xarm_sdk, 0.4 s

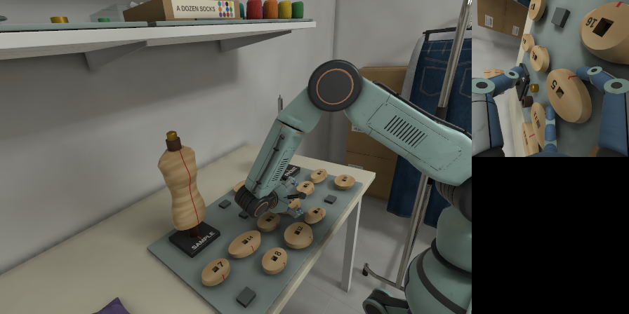R 405 69 57, 17 -86 -49, 4 50 -87, 88, tips 0 -52 147, 45 26 146, -45 26 146. Base. Camera -63 650 569, 72 -55 -41, -64 -76 -10
arm.set_servo_cartesian([405.3, 68.7, 57.4, -119.3, 7.0, -172.8])
arm.set_gripper_position(524)
arm.move_thumb(0.0, -51.6, 146.5)
arm.move_index(44.7, 26.3, 146.3)
arm.move_middle(-45.0, 25.8, 146.2)
base.move(0.0, 0.0, 0.0)

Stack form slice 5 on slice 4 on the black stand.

arm.set_servo_cartesian([403.6, 67.2, 54.4, -118.9, 9.7, -171.7])
arm.set_gripper_position(505)
arm.move_thumb(0.0, -48.6, 146.6)
arm.move_index(42.3, 24.8, 146.3)
arm.move_middle(-42.1, 24.2, 146.2)
base.move(-0.1, 0.2, 0.0)
